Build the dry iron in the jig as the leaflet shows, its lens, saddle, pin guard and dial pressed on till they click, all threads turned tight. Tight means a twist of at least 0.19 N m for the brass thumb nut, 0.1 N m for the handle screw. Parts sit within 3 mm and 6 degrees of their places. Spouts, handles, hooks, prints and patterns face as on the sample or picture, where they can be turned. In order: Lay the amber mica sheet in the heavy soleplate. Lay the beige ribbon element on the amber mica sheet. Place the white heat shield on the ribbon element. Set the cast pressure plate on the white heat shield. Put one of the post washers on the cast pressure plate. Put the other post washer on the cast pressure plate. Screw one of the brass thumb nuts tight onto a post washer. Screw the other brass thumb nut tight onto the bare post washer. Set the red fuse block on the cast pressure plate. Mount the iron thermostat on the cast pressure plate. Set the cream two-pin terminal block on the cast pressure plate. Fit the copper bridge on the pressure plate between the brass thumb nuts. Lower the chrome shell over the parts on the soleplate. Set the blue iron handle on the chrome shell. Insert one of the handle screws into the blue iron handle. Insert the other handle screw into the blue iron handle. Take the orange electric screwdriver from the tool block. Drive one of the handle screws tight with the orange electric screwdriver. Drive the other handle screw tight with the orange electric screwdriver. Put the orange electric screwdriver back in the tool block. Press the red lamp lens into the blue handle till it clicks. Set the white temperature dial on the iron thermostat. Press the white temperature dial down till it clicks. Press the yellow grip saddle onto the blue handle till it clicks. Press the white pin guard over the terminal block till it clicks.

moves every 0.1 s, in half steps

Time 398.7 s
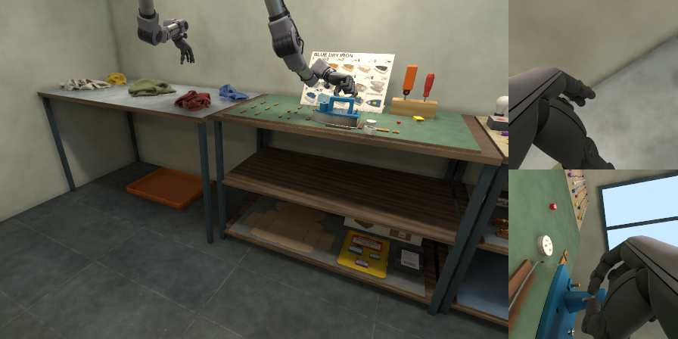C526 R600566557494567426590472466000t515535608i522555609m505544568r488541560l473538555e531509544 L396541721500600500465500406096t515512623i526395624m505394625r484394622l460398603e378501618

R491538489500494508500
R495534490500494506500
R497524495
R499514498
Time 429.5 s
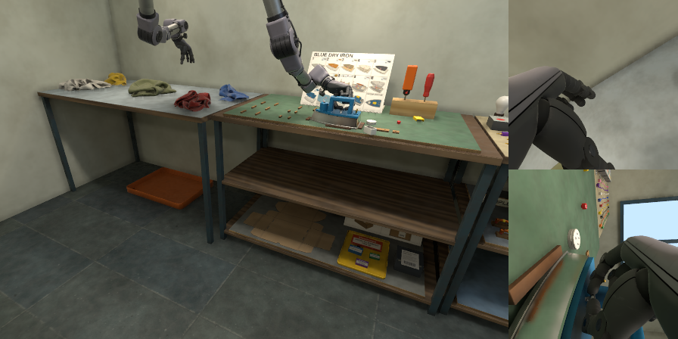C526 R599575555494566425596484478000t515535608i522555610m505543568r488541561l473539555e529510541 L396541721500600500465500406096t515512623i526395624m505394625r484394622l460398603e378501618

Rt501502500
Rt500501500i500499500
Rt500499500i500501500
hold
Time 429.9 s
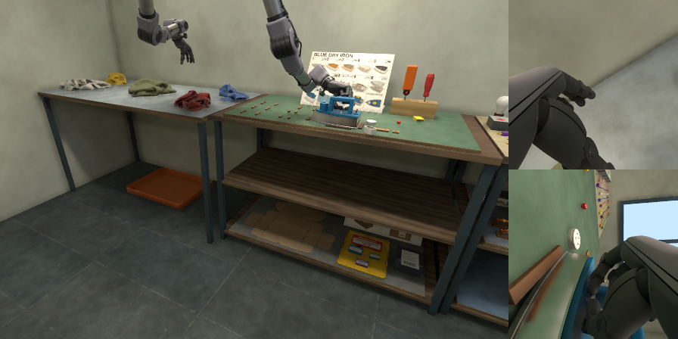C526 R599575555494566425596485478000t515535608i522555610m505543568r488541561l473539555e529510541 L396541721500600500465500406096t515512623i526395624m505394625r484394622l460398603e378501618

Rt500499500i500501500
Rt500498500i500502500
Rt500496500i500505500m500500502r500500502l500499502
Ri500506500m500500504r500499503l500499503
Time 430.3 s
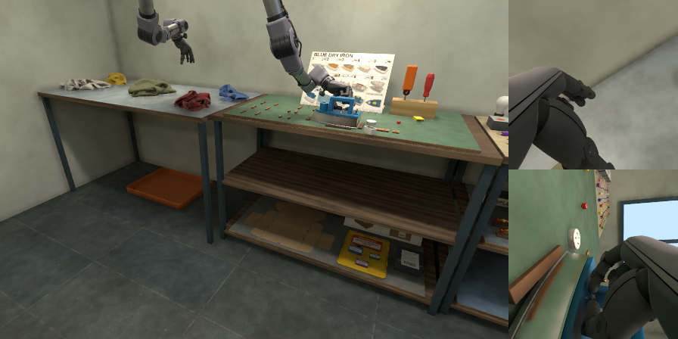C526 R599575555494566425596485478004t515532608i522559610m505543569r489541562l473538556e529510541 L396541721500600500465500406096t515512623i526395624m505394625r484394622l460398603e378501618

Rt500498500m500500505r500499504l500499503
Ri500502500m500500504r500499503l500500502
R500498500r500500502l500500502
R501494502
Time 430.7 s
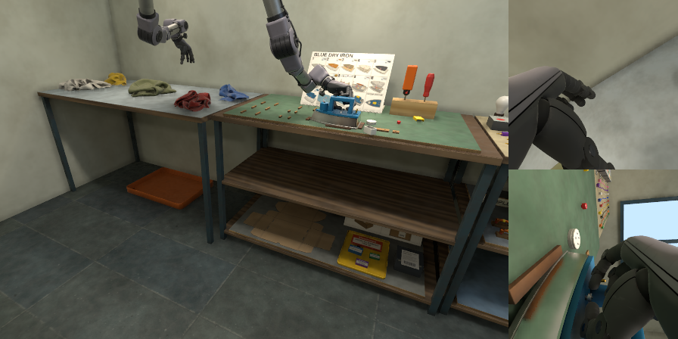C526 R599575555494566425596485478007t515531608i522562610m505543574r489540565l473538559e529510541 L396541721500600500465500406096t515512623i526395624m505394625r484394622l460398603e378501618

R504490507r500500501
R508482515
R510474522
R509464519
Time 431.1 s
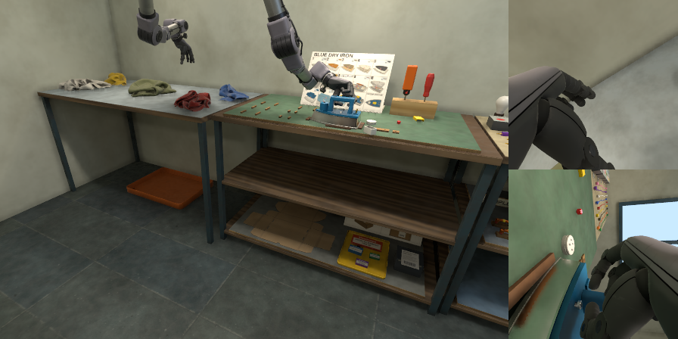C526 R600570558494566426596485478007t515531608i522562610m505543574r489540566l473538560e530510542 L396541721500600500465500406096t515512623i526395624m505394625r484394622l460398603e378501618

R506458514
R503464505m500500501
R501478502
R501490502
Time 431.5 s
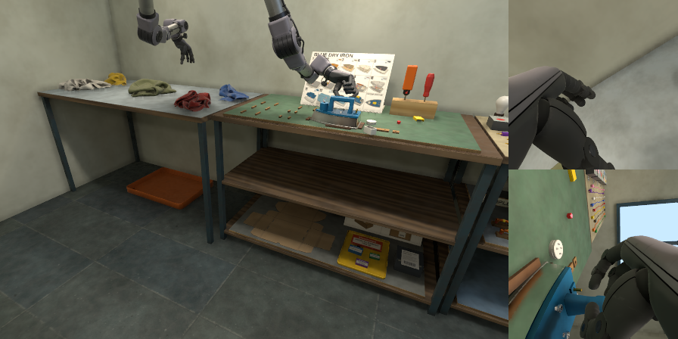C526 R601564559494566426596485478007t515531608i522562610m505543574r489540566l473538560e531510541 L396541721500600500465500406096t515512623i526395624m505394625r484394622l460398603e378501618

R501496502
R500498500
hold
hold
hold
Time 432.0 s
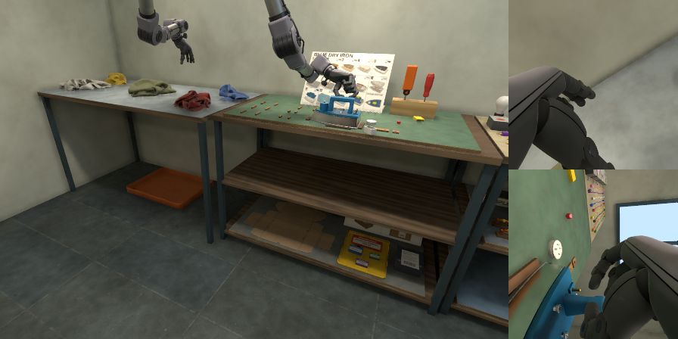C526 R601564559494566425596485478007t515531608i522562610m505543575r489540566l473538560e531510541 L396541721500600500465500406096t515512623i526395624m505394625r484394622l460398603e378501618

R500480500
R500460500
R502450501
R500452500
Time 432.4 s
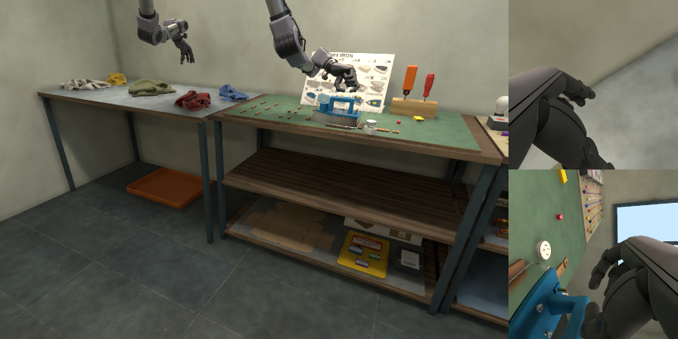C526 R601557559494567426596484478007t515531608i522562610m505543575r489540566l473538560e532509538 L396541721500600500465500406096t515512623i526395624m505394625r484394622l460398603e378501618

R500462500
R500476500
R500488500
hold
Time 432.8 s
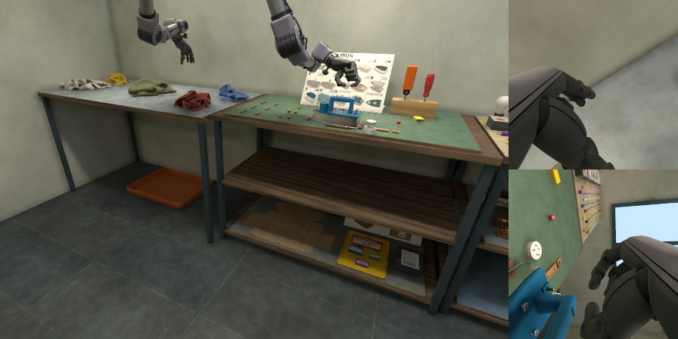C526 R601551560494566426596485478007t515531608i522562610m505543575r489540566l473538560e533509536 L396541721500600500465500406096t515512623i526395624m505394625r484394622l460398603e378501618

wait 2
Rt500500501i500501502
Rt500493508i501510510m500501511r500499505l500499501
Rt500478516i502526516m500510532r500501525l501497515
Rt500465514i503537512m500539547r499527550l499510539
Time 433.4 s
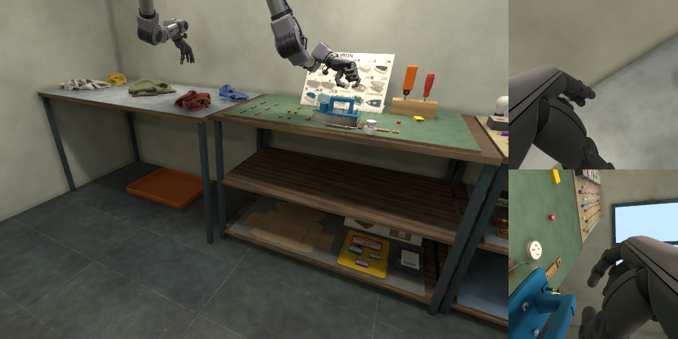C526 R601551560494566425596485478020t515523617i523573621m505544588r489538574l473536563e533509536 L396541721500600500465500406096t515512623i526395624m505394625r484394622l460398603e378501618

Rt501466507i503531504m500560538r496554550l492543547
Ri501515499m500545519r495563529l487564528
Rt500489498i501506498m500526501r497537507l490550506
Rm500511499r498518498l495524495
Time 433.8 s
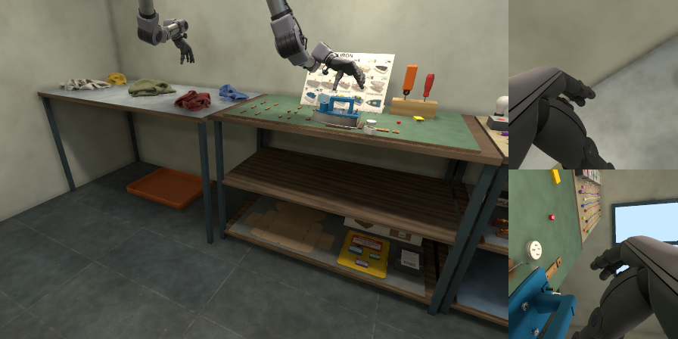C526 R601551560494566425596485478096t515490624i526603625m505599626r485599623l462592608e533509536 L396541721500600500465500406096t515512623i526395624m505394625r484394622l460398603e378501618

Rr499508498l498509496
Rl499506497
B499499501
B497497503
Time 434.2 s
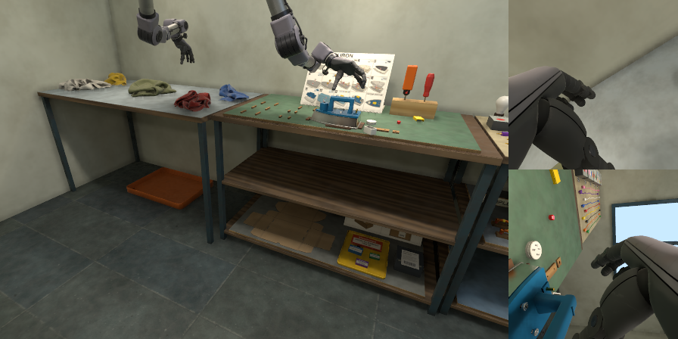C526 R601551560494566425596485478096t515488623i526605624m505606625r484606621l460601604e533509536 L395541721500600500465500406096t515512623i526395624m505394625r484394622l460398603e378501618

B494494505
B490490508
B486487512
B483484515
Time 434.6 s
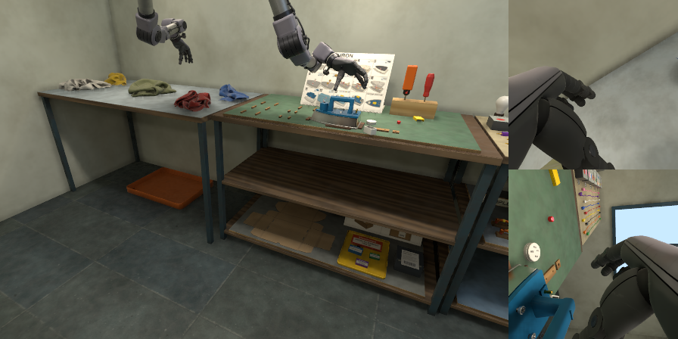C526 R603551558495566425597484480096t515488623i526605624m505606625r484606621l460601604e536509533 L394541715500600500468500405096t515512623i526395624m505394625r484394622l460398603e379501612

B479480518
B476476521
B473473524
B471471526
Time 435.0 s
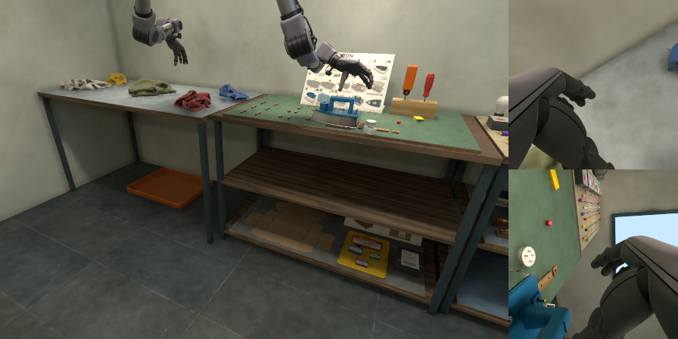C526 R607551555500566425598484486096t515488623i526605624m505606625r484606621l460601604e542509526 L389541699500600500473500404096t515512623i526395624m505394625r484394622l460398603e381501596

B467468529
B464465531
B463463533
B460460535
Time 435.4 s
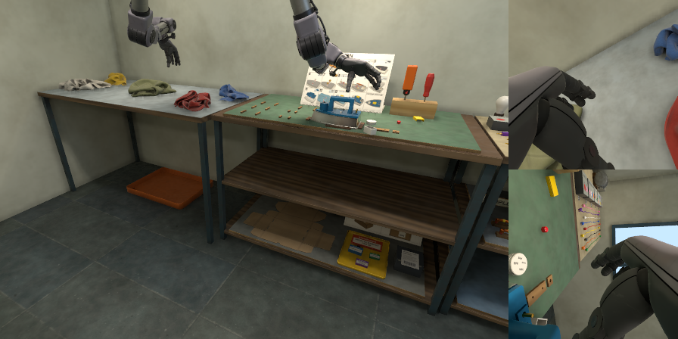C526 R614551551506566425599484495096t515487623i526605624m505606625r484606621l460601604e552509517 L384541675500600500482500402096t515512623i526395624m505394625r484394622l460398603e385501571

B457457538
B456455539
B454453541
B452451543
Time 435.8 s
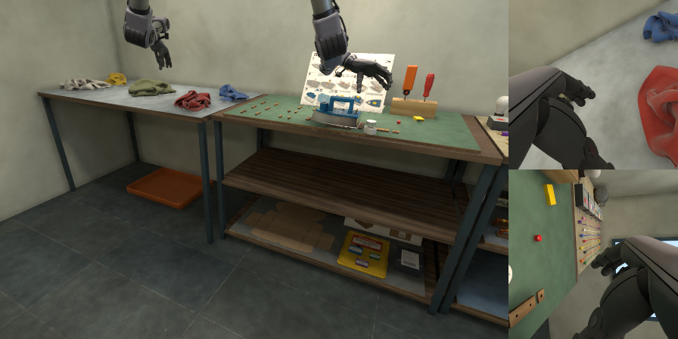C526 R623551548514566426599484505096t515487623i526605624m505606625r484606621l460601604e566509506 L382541648500600500492500400096t515512623i526395624m505394625r484394622l460398603e394501541

B450449545
B449447546
B448446547
B447445548
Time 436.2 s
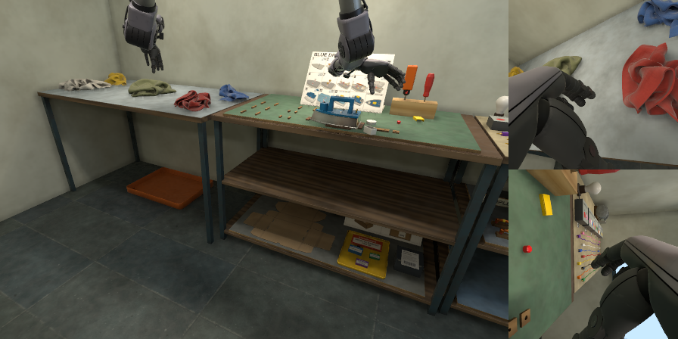C526 R636551544525566429597484519096t515487623i526605624m505606625r484606621l460601604e584509495 L383541608500600500507500400096t515512623i526395624m505394625r484394622l460398603e409501507

B446445548
B446445548
B447445548
B447445548
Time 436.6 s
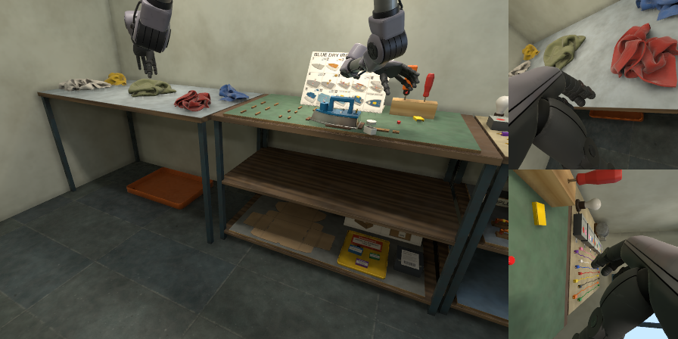C526 R649551542534566433593484533096t515488623i526605624m505606625r484606621l460601604e604509486 L390541569500600500521500402096t515512623i526395624m505394625r484394622l460398603e429501474

B445443549
B446444548
B447445548
B448447547
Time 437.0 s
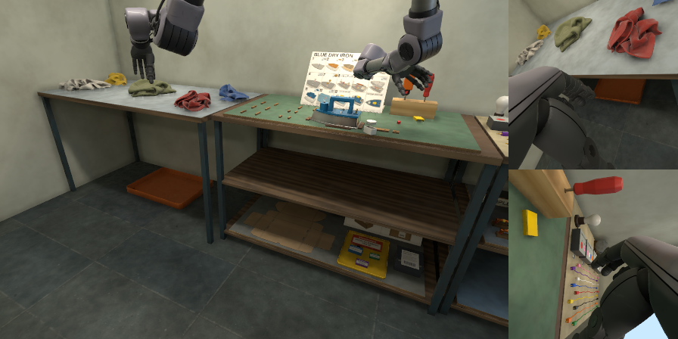C526 R663551542544566439588484546096t515487623i526605624m505606625r484606621l460601604e626509481 L402542532500600500534500406096t515512623i526395624m505394625r484394622l460398603e455501443

B448448546
B449449545
B451450543
B453451543
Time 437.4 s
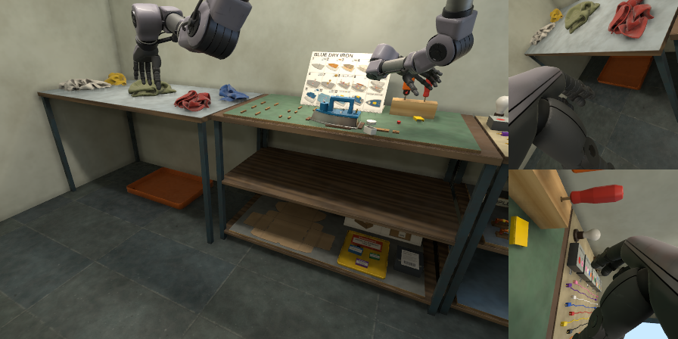C526 R675551544551566445581485557096t515487623i526605624m505606625r484606621l460601604e647509478 L417541499500600500547500411096t515512623i526395624m505394625r484394622l460398603e482501418

R502500501 B455454540
B457457538
B458458537
B461461535
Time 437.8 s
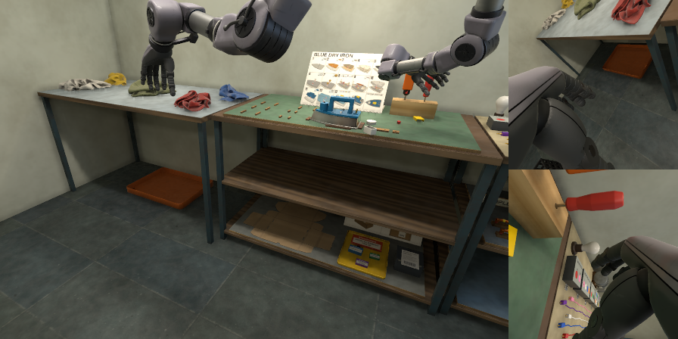C526 R685551547557566451574484566096t515487623i526605624m505606625r484606621l460601604e665509478 L435541473500600500556500417096t515512623i526395624m505394625r484394622l460398603e508501400

B463463533
B466466530
B469468528
B471472525
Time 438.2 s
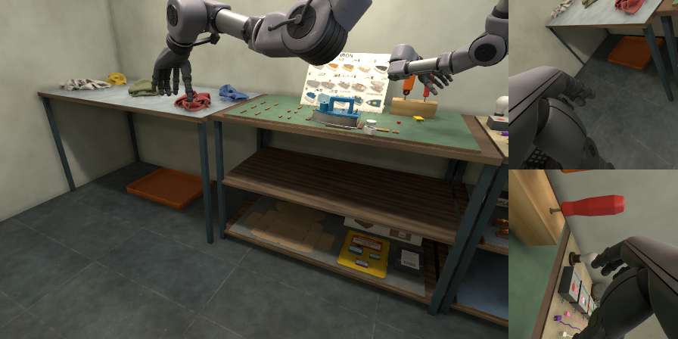C526 R693551550561566457568484572096t515487623i526605624m505606625r484606621l460601604e679509480 L450541454500600500564500423096t515512623i526395624m505394625r484394622l460398603e530501388

B475475522
B478479519
B481481517
B484485514
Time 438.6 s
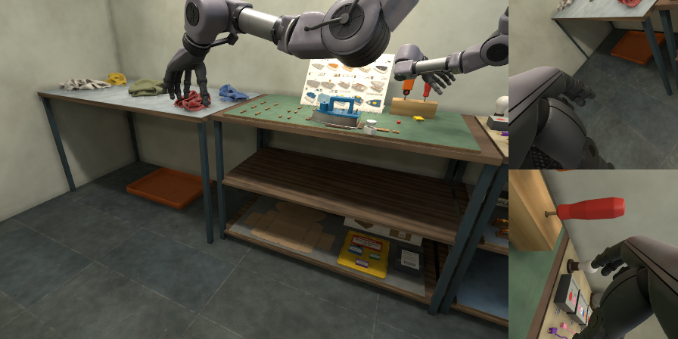C526 R697551553563566460564484576096t515487623i526605624m505606625r484606621l460601604e688509482 L460541444500600500568500426096t515512623i526395624m505394625r484394622l460398603e544501381

B488488511
B491492508
B495495504
hold
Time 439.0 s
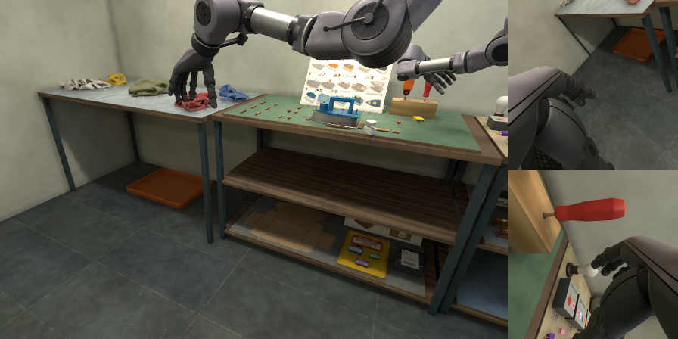C526 R700551554565566462561485577096t515487623i526605624m505606625r484606621l460601604e692509483 L466541438500600500570500428096t515512623i526395624m505394625r484394622l460398603e551501378

hold
hold
hold
hold
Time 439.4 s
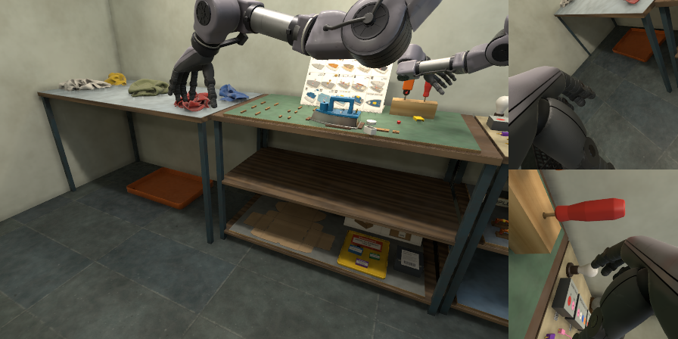C526 R700551554564566462561485577096t515487623i526605624m505606625r484606621l460601604e692509483 L466541438500600500570500428096t515512623i526395624m505394625r484394622l460398603e551501378

hold
R497508503493498508500t500501500i500497501m500499500r500499500l500499501
R494516505484494520500t500504501i499491501m500496500r500495500l501497502
R486520506473490534500t500507501i499488501m500492500r501492500l501494503
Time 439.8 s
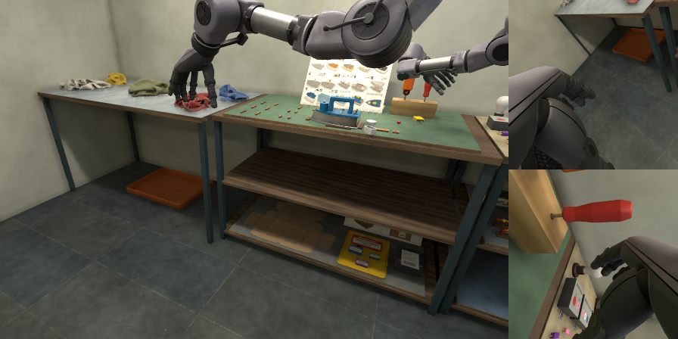C526 R699553554561569460561493579096t515489623i526602625m505605625r484605621l461600604e693508483 L466541438500600500570500428096t515512623i526395624m505394625r484394622l460398603e551501378

R473520507468486545500t500509501i499488500m500490500r501490500l502492504
R455512505466482553500t500511501i499490500m500489500r501489500l502492504
R439502503467480557500t500511500i499494500m500489500r501489500l502491503
R427490501470476560500t500508500i500499500m500494500r501494500l501496501
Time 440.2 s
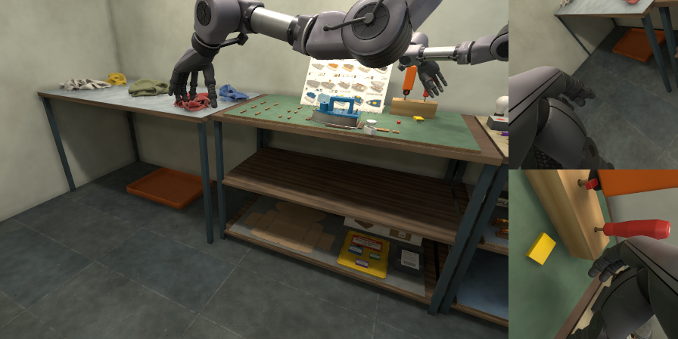C526 R689556555540576448546532583073t515501625i524588625m505592625r485591621l463589609e698505488 L466541438500600500570500428096t515512623i526395624m505394625r484394622l460398603e551501378

R420478502474476561500t500505500i500496500m500499500r500495500l501497500
R416462502478472562500t500501500i500498500m500499500r500499500l500502499
R414450508484470562500t500503500m500496500r500497500l500501499
R418436516490464562500t500505500i500499500m500498500
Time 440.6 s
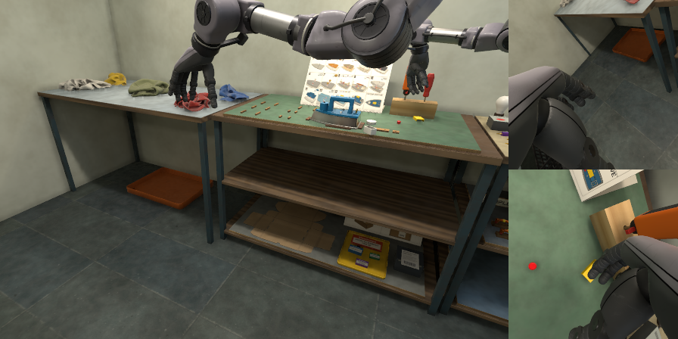C526 R674551555520579442514556582067t515506624i524585625m505589625r486587621l464583611e707499495 L466541438500600500570500428096t515512623i526395624m505394625r484394622l460398603e551501378

R430428525497462560500t500501500l499504499
R452424536506458556500t500501500m500499500l499504498
R474426547514454550500m500498500
R502432559523452542500
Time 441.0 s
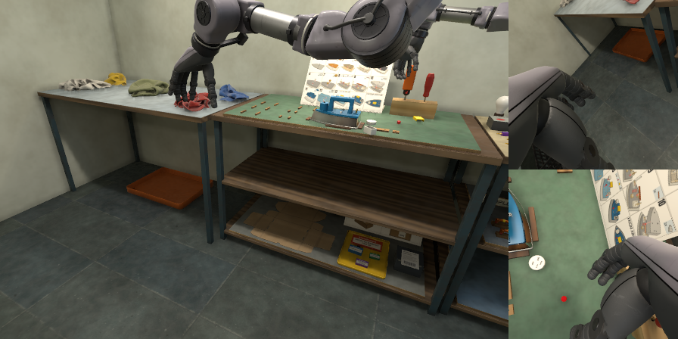C526 R660535562503585448461549578062t515508624i524585625m505586625r486586621l464583611e720484504 L466541438500600500570500428096t515512623i526395624m505394625r484394622l460398603e551501378

R523440571533450537500
R548454579540450528500
R564464581542452519500
R569474578542458512500
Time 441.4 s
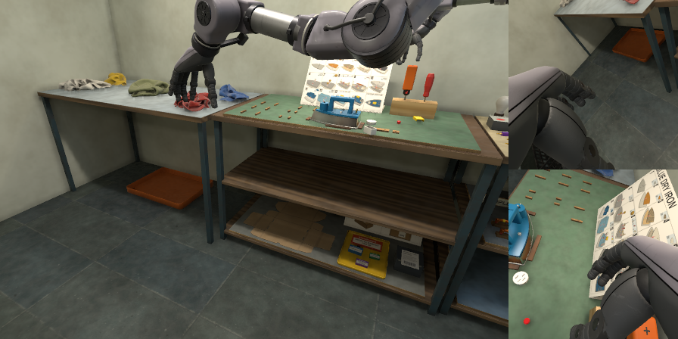C526 R666526576500595468430522567061t515509624i524585625m505585625r486586621l464583611e733462510 L466541438500600500570500428096t515512623i526395624m505394625r484394622l460398603e551501378

R565480569537464509500
R555488556532470505500
R544492542527478502500i500501500
R529496527516486501500
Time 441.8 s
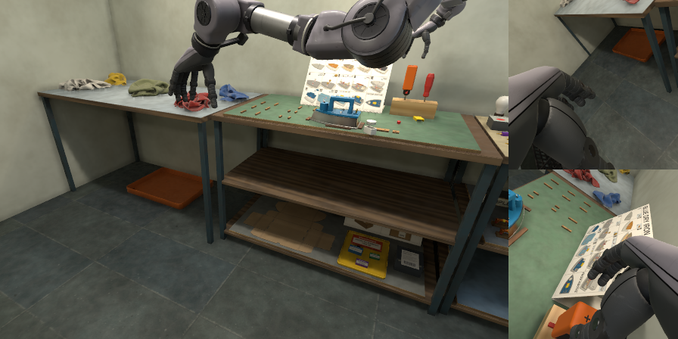C526 R680522591499600495413502550061t515509624i524585625m505585625r486586621l465583611e735450513 L466541438500600500570500428096t515512623i526395624m505394625r484394622l460398603e551501378

R516498515509492498500
R506500508504496499500
R503500503
R502500501500498500500
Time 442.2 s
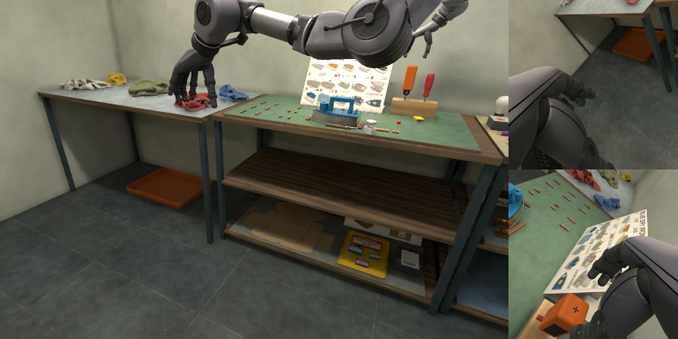C526 R682521594500600500411500546062t515509624i524585625m505585625r486586621l465583611e735450513 L466541438500600500570500428096t515512623i526395624m505394625r484394622l460398603e551501378

hold
R500500500500500500500
hold
R500502500
R499518498
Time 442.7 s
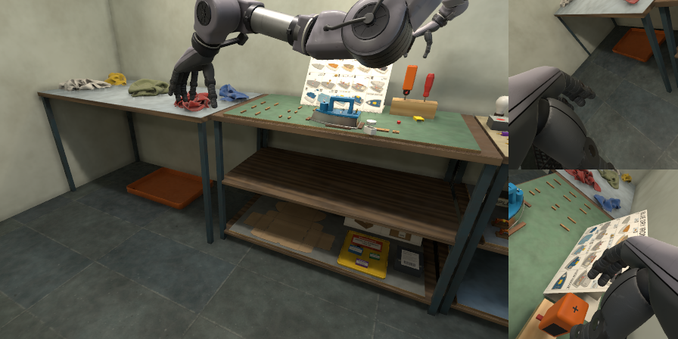C526 R682521594500600500411500546062t515509624i524585625m505585625r486586621l465583611e735450513 L466541438500600500570500428096t515512623i526395624m505394625r484394622l460398603e551501378

R499538496
R497556495
R497564495502498501500
R499562498
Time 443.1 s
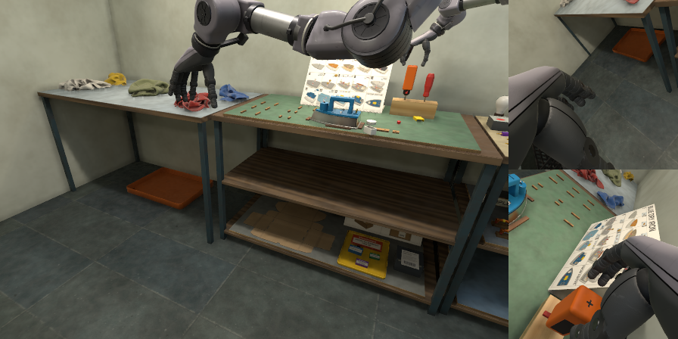C526 R682532593500600500411500545062t515509624i524585625m505585625r486586621l465583611e732462511 L466541438500600500570500428096t515512623i526395624m505394625r484394622l460398603e551501378

R501554498
R500546500
R500542500
R498532499
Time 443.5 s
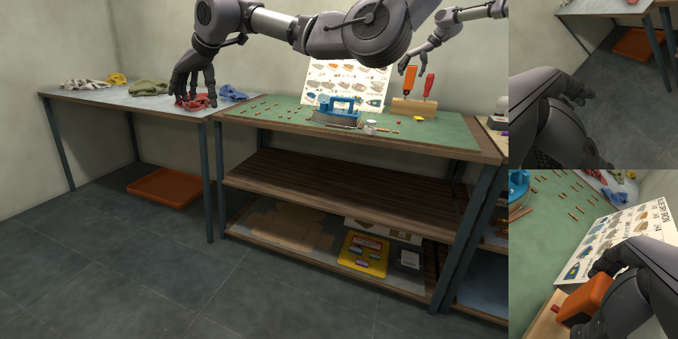C526 R682542593500600500411499545062t515509624i524585625m505585625r486586621l465583611e727472509 L466541438500600500570500428096t515512623i526395624m505394625r484394622l460398603e551501378

R500520500
R502510501
hold
hold
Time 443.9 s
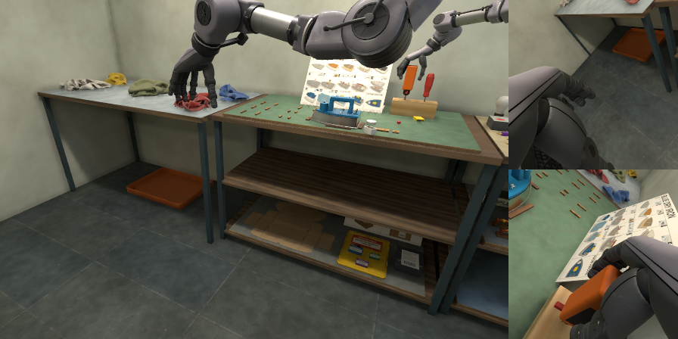C526 R682545593500600500411500545062t515509624i524585625m505585625r486586621l465583611e725474509 L466541438500600500570500428096t515512623i526395624m505394625r484394622l460398603e551501378

Rt500502500i500498500m500498500r500498500l499504499
Rt500505500i499494500m500495500r500495500l500501499
Rt500509500i499491500m500492500r501491500l501497499
Rt500511500i499489500m500490500r501490500l501493499
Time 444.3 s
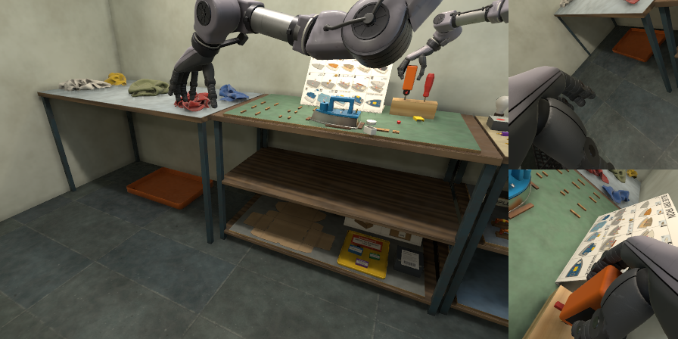C526 R682545593500600500411500545049t515515624i523578625m505579625r486579622l465580611e725474509 L466541438500600500570500428096t515512623i526395624m505394625r484394622l460398603e551501378

Rt500511500i499489500m500489500r501489500
Rt500510500i499493500m500490500r501493500l501495499
Rt501511498i500495499m500498499r500497500l501494499
Rt503532489i499485496m500495497r500496499
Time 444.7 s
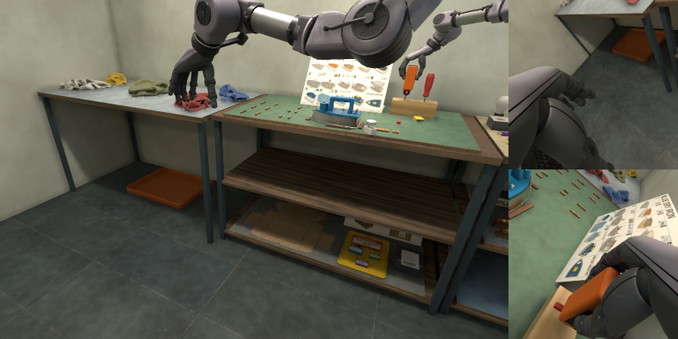C526 R682545593500600500411500545038t515520625i523573625m505573626r487572622l467573609e725474509 L466541438500600500570500428096t515512623i526395624m505394625r484394622l460398603e551501378

Rt506549476i498475491m500489495r500493498
Rt505548476i498473491m500487495
R500496500t506549475i497468489m500482494l500499500
R500482500m500481494l501496500
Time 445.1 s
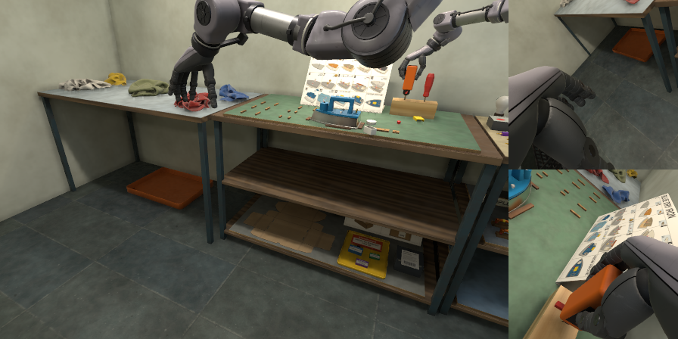C526 R682545592500600500411500545035t515523624i523574625m505574625r487572622l467571609e725474509 L466541438500600500570500428096t515512623i526395624m505394625r484394622l460398603e551501378

R499466502
R501452504t506548476i497470490m500483495
R499440502t505544479i498472491m500484495r500493499
R500428500t505540483i498475492m500486496r500494499
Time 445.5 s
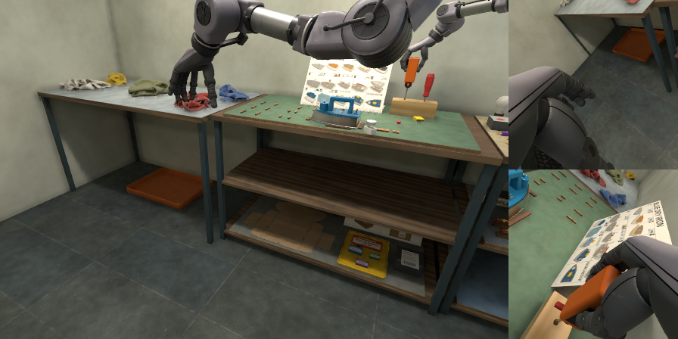C526 R682536593500600500411500545035t515523624i523573625m505574625r487572622l468567609e730467510 L466541438500600500570500428096t515512623i526395624m505394625r484394622l460398603e551501378

R501424502t504537485i498477493
R501434502t504535487i498478494m500487496
R500448500t504533488i498479494m500488496
R498464499t504532489r500495499
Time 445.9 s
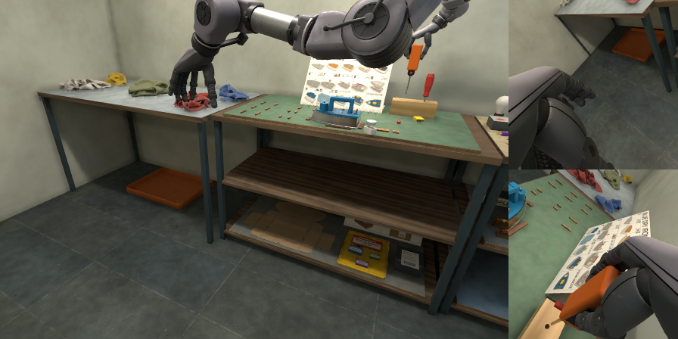C526 R682523593500600500411500545036t515523624i523573625m505574625r487572622l468567609e736450513 L466541438500600500570500428096t515512623i526395624m505394625r484394622l460398603e551501378

R499478502i498480495m500488497
R499488502t503535487i498478494r500494499
R500494500t505542482i498474492m500485496r500493498
Rt505545479i498473491m500485495
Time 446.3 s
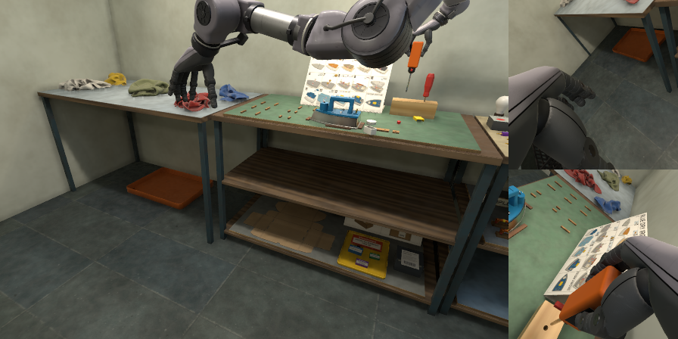C526 R682520593500600500411500545036t515522624i523573625m505573626r487572622l468567609e736445514 L466541438500600500570500428096t515512623i526395624m505394625r484394622l460398603e551501378

hold
Rt505544480m500485495
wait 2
Rt504540483i498475492m500486495r500494499
Rt504538485i498477493m500487496
R501498504t504536486i498478494r500495499
Rt503535487m500488496
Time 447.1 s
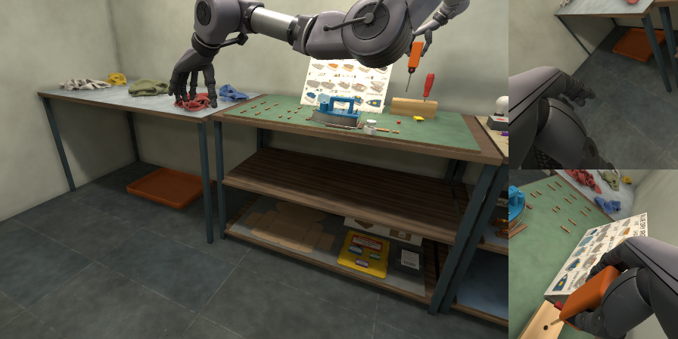C526 R682520593500600500411500545036t515522624i523573625m505573626r487572622l468567609e736445514 L466541438500600500570500428096t515512623i526395624m505394625r484394622l460398603e551501378

R499498502t503534487i498479494
hold
Rt504536486i498478494
R491498495t505542482i498475492m500486495r500494498
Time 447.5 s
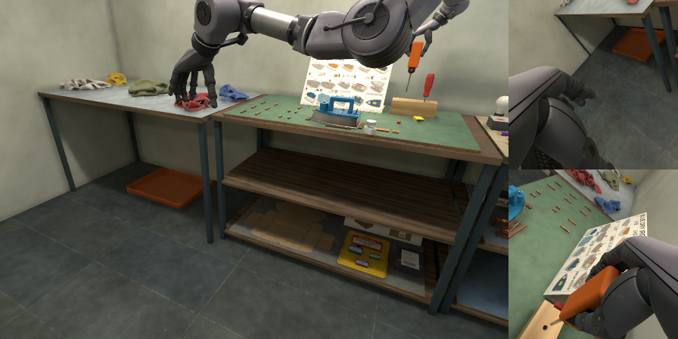C526 R682520593500600500411500545036t515522624i523573625m505573626r487572622l468567609e736446514 L466541438500600500570500428096t515512623i526395624m505394625r484394622l460398603e551501378

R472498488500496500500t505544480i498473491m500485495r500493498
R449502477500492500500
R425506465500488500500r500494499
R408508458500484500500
